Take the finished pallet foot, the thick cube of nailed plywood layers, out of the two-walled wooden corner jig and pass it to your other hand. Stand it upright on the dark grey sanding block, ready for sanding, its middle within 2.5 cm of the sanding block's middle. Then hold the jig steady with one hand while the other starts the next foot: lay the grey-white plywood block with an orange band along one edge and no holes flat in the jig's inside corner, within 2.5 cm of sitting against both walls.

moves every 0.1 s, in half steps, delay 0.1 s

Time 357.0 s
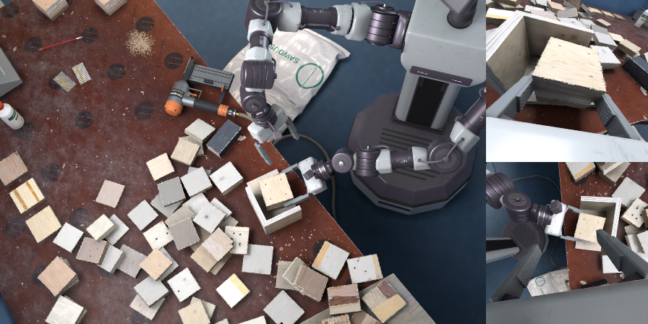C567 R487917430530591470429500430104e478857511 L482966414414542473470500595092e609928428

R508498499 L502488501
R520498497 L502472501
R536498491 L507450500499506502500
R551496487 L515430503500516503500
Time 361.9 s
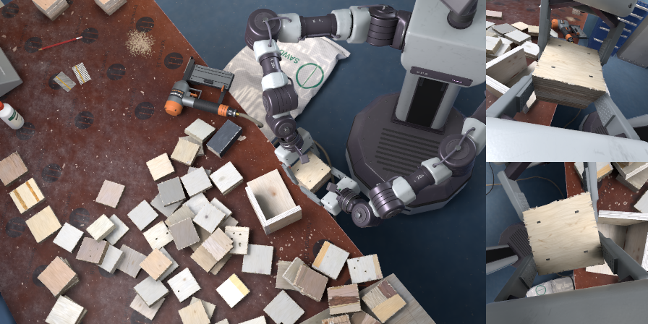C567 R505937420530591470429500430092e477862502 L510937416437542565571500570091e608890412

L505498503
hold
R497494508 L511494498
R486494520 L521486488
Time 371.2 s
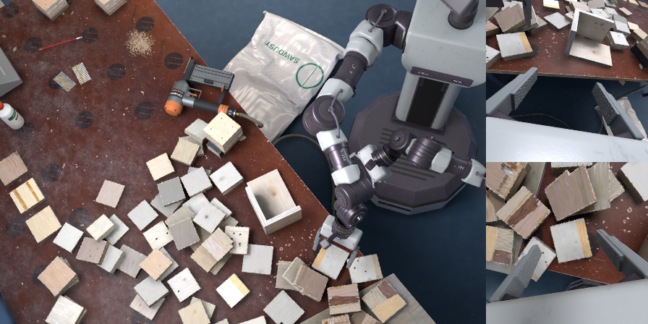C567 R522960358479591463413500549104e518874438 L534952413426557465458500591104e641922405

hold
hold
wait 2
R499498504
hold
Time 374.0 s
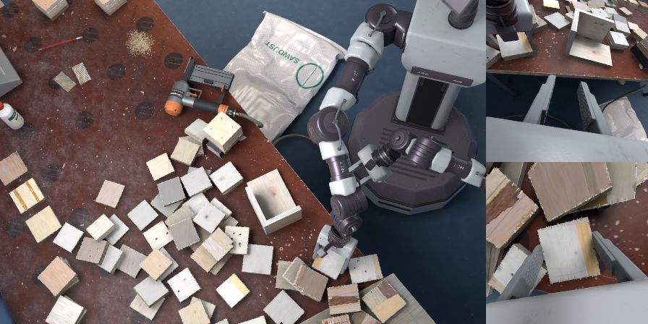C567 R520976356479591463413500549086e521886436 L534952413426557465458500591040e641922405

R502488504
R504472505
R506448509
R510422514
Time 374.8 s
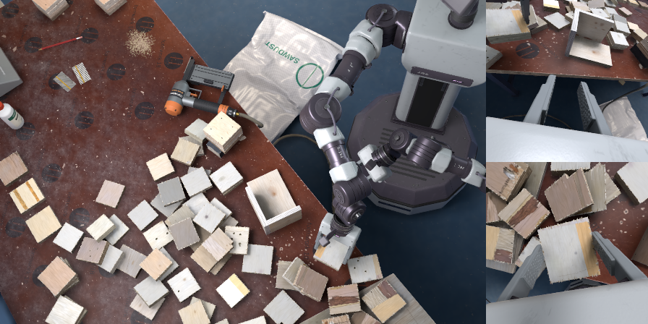C567 R521955360479590462412500548086e516873440 L534952413426557465458500591040e641922405

R463418569503472500500 L497494500
R448438579501464498500e414458589 L488484496
R442456584500460500500 L474470489
R439470585500458500500 L460454481
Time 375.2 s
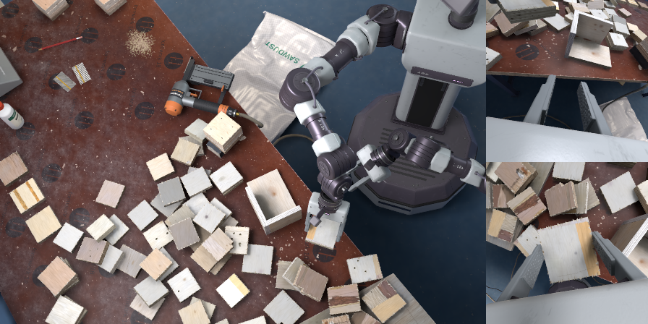C567 R514940372487590459405500530086e502863453 L532950413426557465458500591040e640921405

R439480585500458500500 L444446472
R441488583501458498500 L430448464
R441494583500458500500 L422468458
R441504583500458500500 L417498458
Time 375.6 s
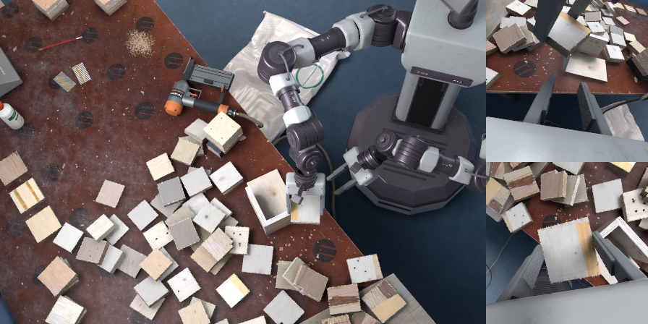C567 R502937389499590457400500502086e487861474 L520941407426558465458500591040e631913405

R441512583500458500500 L425528461
R441520583500460500500 L436546466
R443524580500460500500 L454548475
R446526572500462500500 L470540483
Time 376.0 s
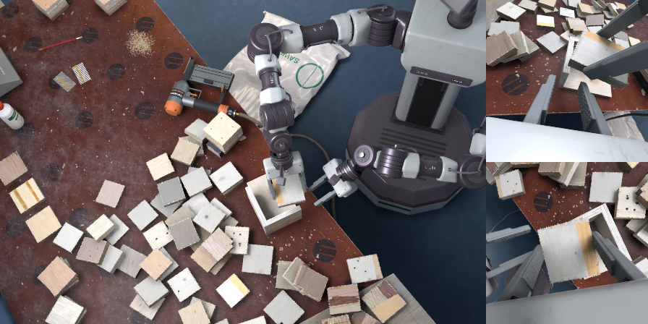C567 R489940405511590459403500474086e478866493 L505947399426558465458500591040e622911408

R459526544502470501500 L486526492
R479524509502482501500
R495516487
R502506487
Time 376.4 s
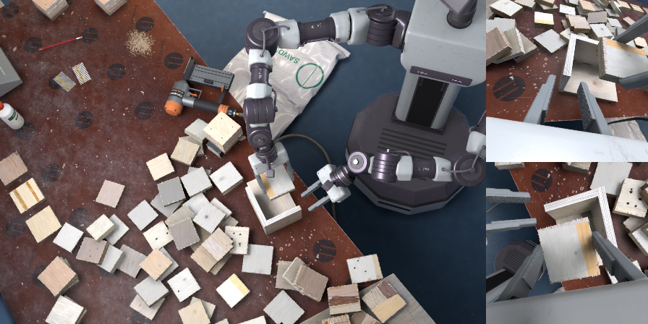C567 R482945411519590462409501458086e476869499 L502952398426557465458500591040e619912410

hold
L500498503
hold
hold
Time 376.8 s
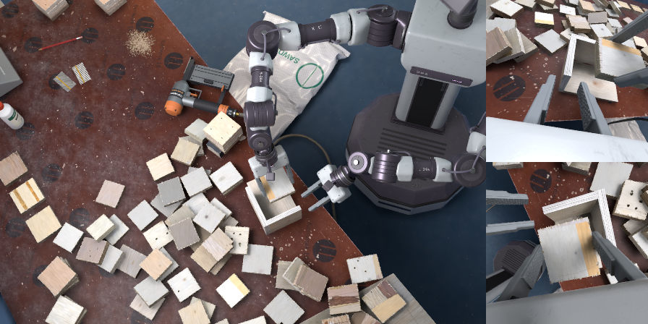C567 R482946410518591462409500458086e477870498 L502952398426557465458500591040e619912410

hold
hold
hold
R504496501 L504498501
hold
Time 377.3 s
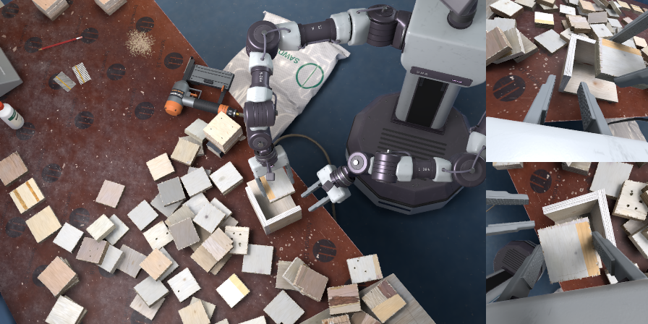C567 R482946410518591462409500458086e477870498 L502952398426557465458500591040e619912410

L504498501
hold
hold
L496504499
L489514495
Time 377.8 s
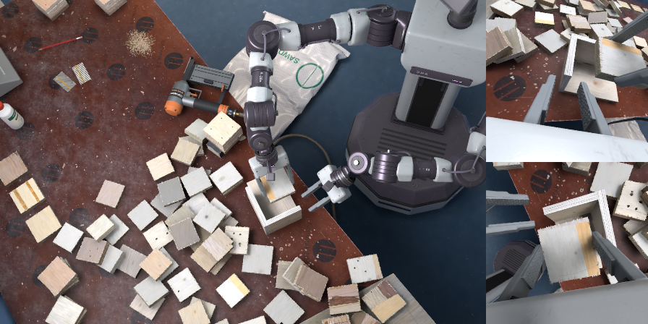C567 R482946410518591462409500458086e477869497 L502952397426557465458500591040e619912410

R503498500 L478524489
L472530485
L466530486
L469528485
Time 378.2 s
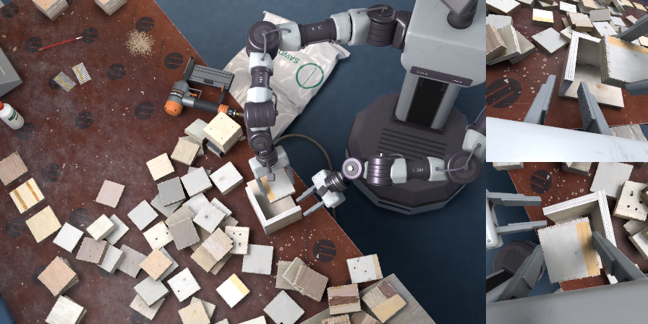C567 R482946409518591462409500458086e477869497 L497957395426558465458500591040e616913413

L474522489
R503496502 L481516492
L491508496
hold
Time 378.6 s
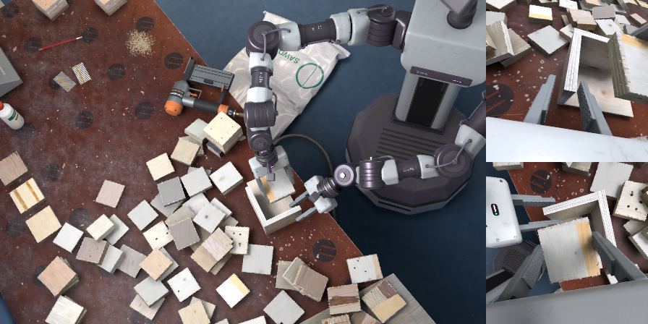C567 R482946409518591462409500458086e477869497 L492962393426557465458500591040e610913417

hold
L503498502
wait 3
L502496504
hold
hold
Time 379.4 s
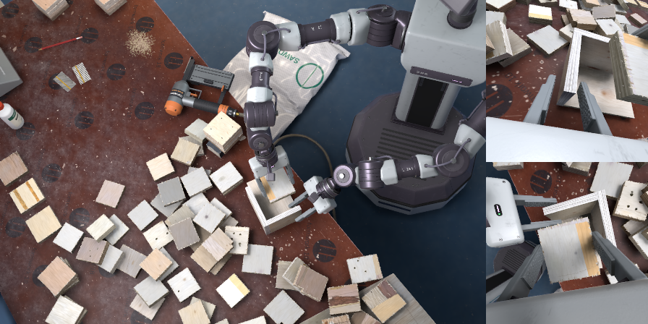C567 R482946409518591462409500458086e477869497 L491962393426557465458500591040e609913418

hold
L502498501500500500460
hold
hold
L504496501
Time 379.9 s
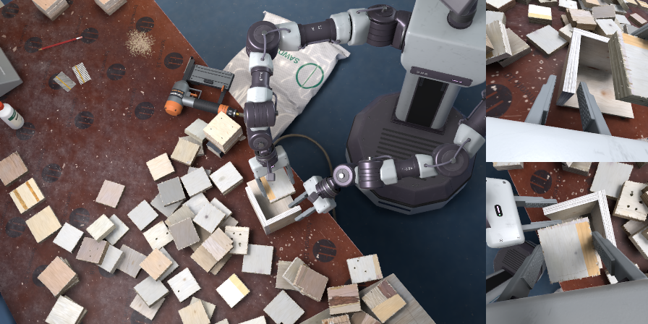C567 R482946409518591462409500458086e477869497 L491962393426557465458500591035e609913418

hold
hold
hold
hold
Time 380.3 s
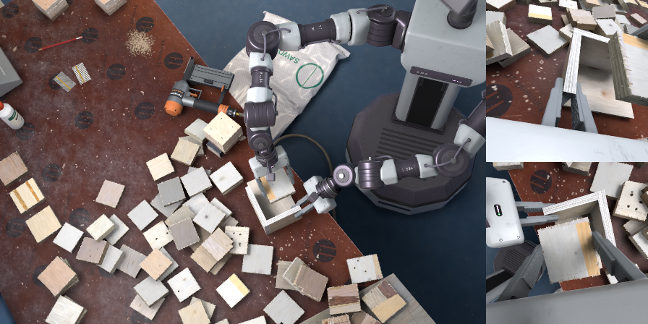C567 R482946409518591462409500458086e477869497 L491962393426558465458500591015e609913418

R503500502
R503512502
R503530502e500508493
R502556501
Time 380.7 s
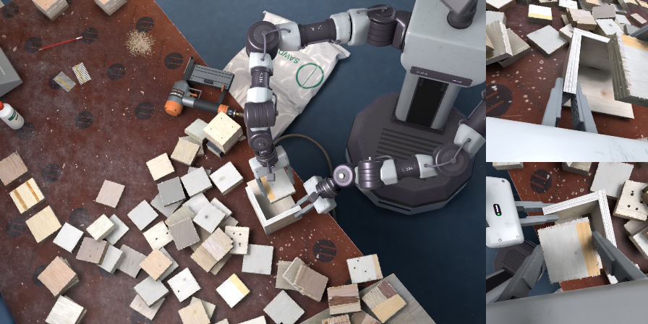C567 R483947409518591462409500458086e477870497 L491962393426558465458500591015e609913418

R503578500
R501588491
R502582480
R503562468
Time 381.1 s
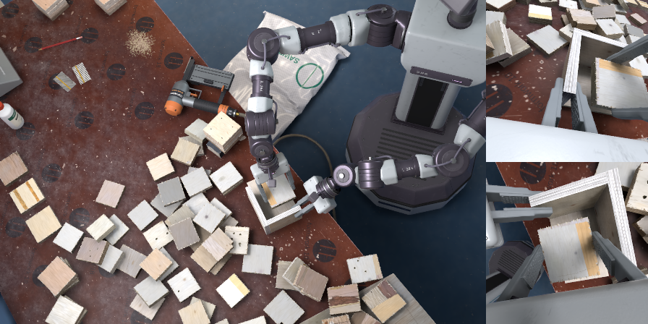C567 R482961409518591462409501458086e477875495 L491962393426558465458500591015e609913418

R505544462
R504528466
R505522479
R503512492
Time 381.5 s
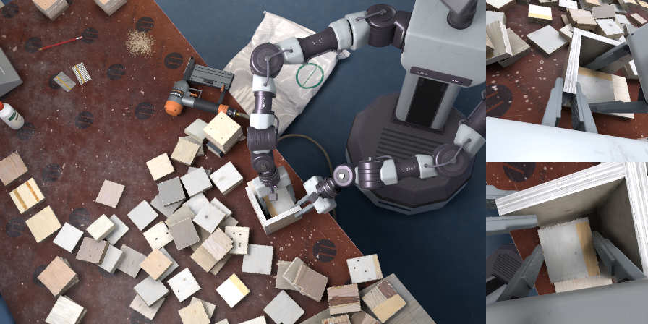C567 R483971402518591462409501457086e479880486 L491962393426557465458500591015e609913418

hold
hold
R502500501500500500510
R502500501500500500507
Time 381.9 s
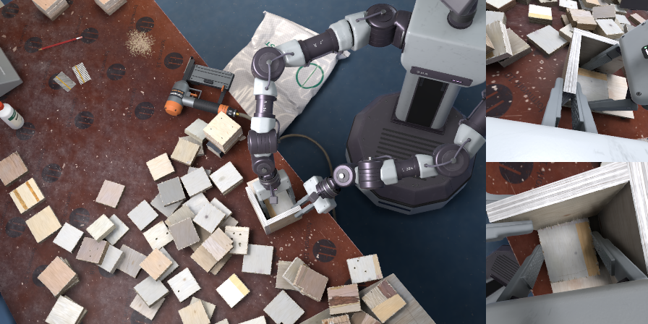C567 R483973401518591462409500458086e479881485 L491962393426557465458500591015e609913418

hold
hold
R502496504
R501484508
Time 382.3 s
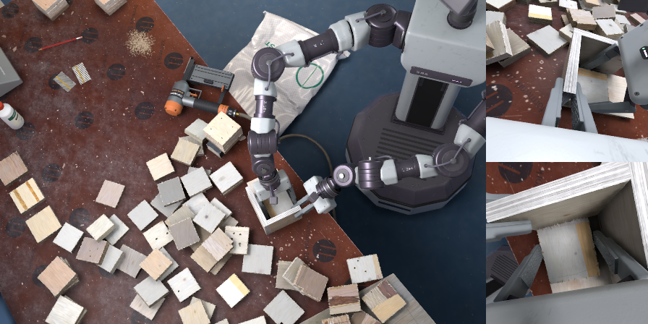C567 R483973401518591462409500457093e479881484 L491962393426557465458500591015e609913418

R500470514
R495450524
R494438535
R492424549
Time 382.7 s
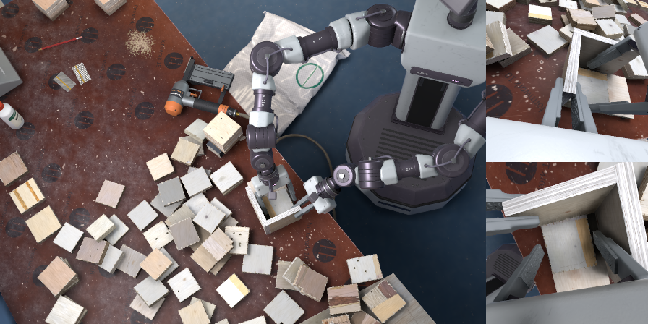C567 R482967404518591462409500458093e478879488 L491962393426557465458500591015e609913418

R491418560
R492414566e491464565
R493412569
R493418564
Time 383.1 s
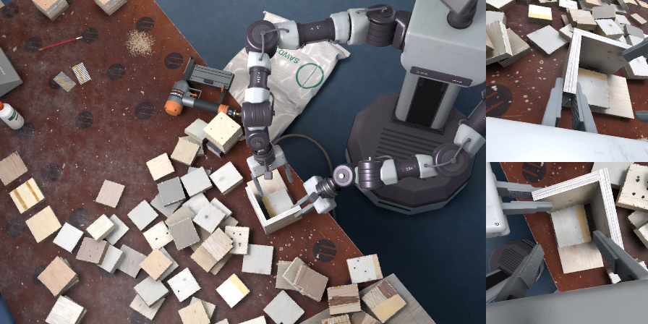C567 R480951415518590461409500458093e476873501 L491962393426557465458500591015e609913418

R494426557
R496444544
R498460530
R500480517
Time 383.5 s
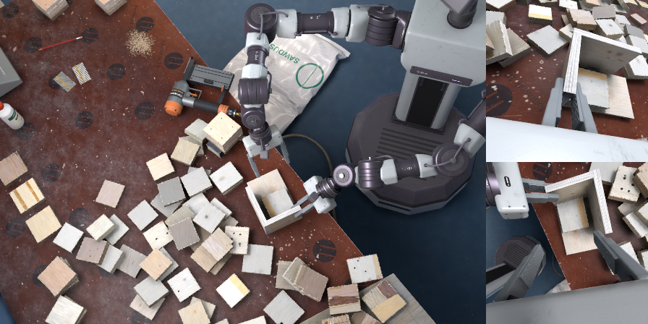C567 R478939425518590461409500458093e475869512 L491962393426557465457500590015e609913418

hold
hold
hold
hold
L503496502500500500535
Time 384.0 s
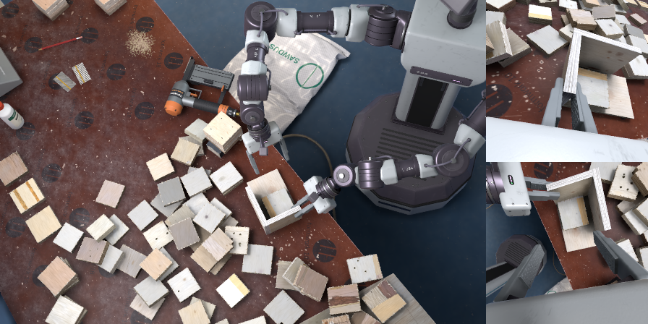C567 R478937426518591462409501458093e475869513 L491962393426557465458500591015e609913418

hold
hold
hold
hold
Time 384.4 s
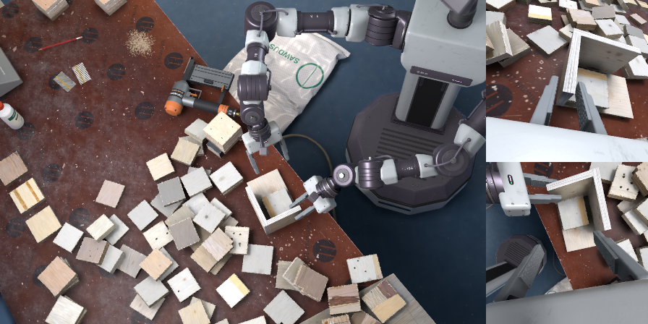C567 R478937426518591462409500458093e475869513 L491962393426557465458500591035e609913418

hold
hold
hold
L509494504
L519486508
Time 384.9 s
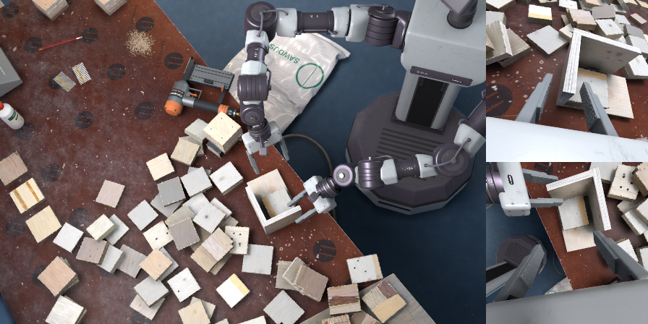C567 R478937426518591462409501458093e475869513 L491962393426558465458500591050e609913418

L534472517
L553458526
L568446536
L576438542
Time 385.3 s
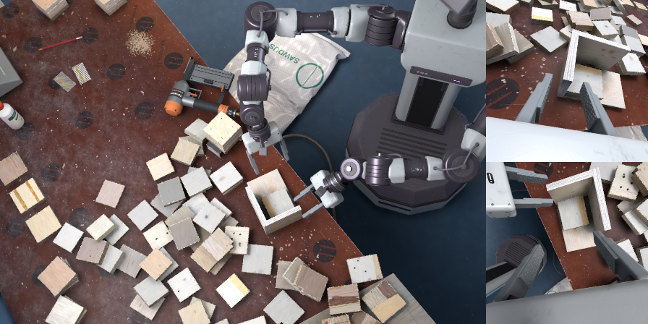C567 R478937426519591462409501457093e475869513 L499956396426557465458500591050e615913413

L575438546
L571442546
L561452539
L546464528
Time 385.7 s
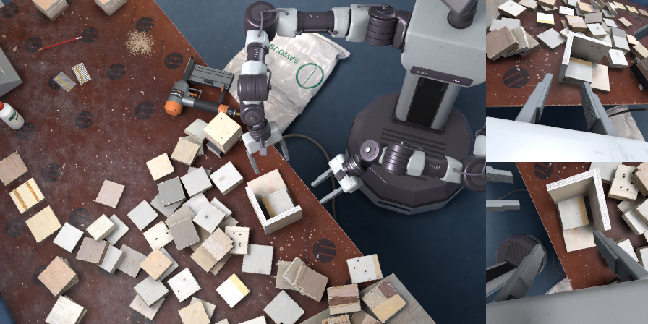C567 R478937426518591462409501458093e475869513 L512945405426557465458500591050e625913407

L528478515
hold
L505496503
hold
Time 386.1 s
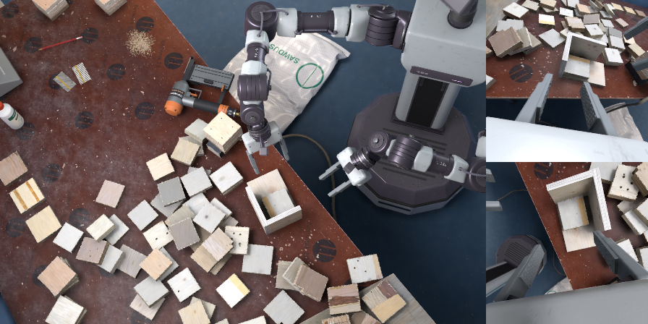C567 R478937426518591462409501458093e475869513 L517941407426557465458500591050e627912406

hold
hold
hold
hold
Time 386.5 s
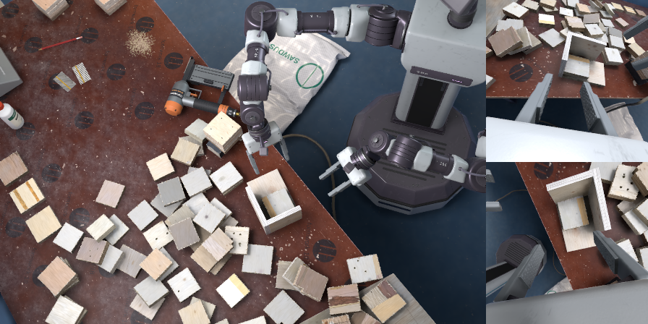C567 R478937426518591462409500457093e475869513 L517941408426557465458500591050e627912406

hold
hold
hold
hold
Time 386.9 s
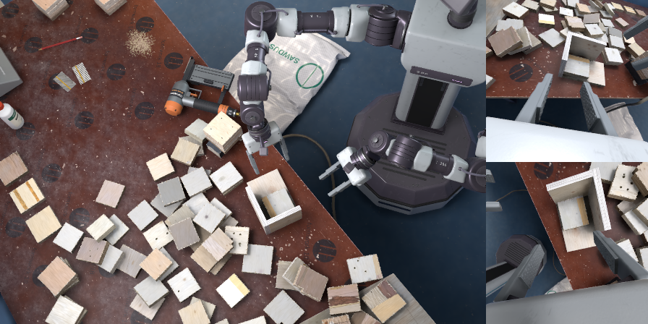C567 R478937426518591462409501458093e475869513 L517941408426558465458500591050e627912406

done
